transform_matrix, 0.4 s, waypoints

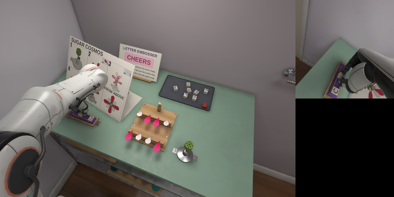R 514 289 942, 0 0 -100, 3 100 0, 5, tips 22 48 176, 22 85 178, 10 63 92, -15 60 82, -31 58 74. Base. Camera 194 -188 1634, 58 23 -78, 37 -93 0
matrix: -1.000 0.028 0.004 0.514 0.028 1.000 -0.001 0.289 -0.004 -0.001 -1.000 0.942; gripper: 0.005; thumb: 0.022 0.048 0.176; index: 0.022 0.085 0.178; middle: 0.010 0.063 0.092; ring: -0.015 0.060 0.082; little: -0.031 0.058 0.074
base: 0.000 0.000 0.000

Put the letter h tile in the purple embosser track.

matrix: -1.000 0.028 0.004 0.515 0.028 1.000 -0.001 0.288 -0.004 -0.001 -1.000 0.933; gripper: 0.000; thumb: 0.021 0.054 0.175; index: 0.023 0.080 0.176
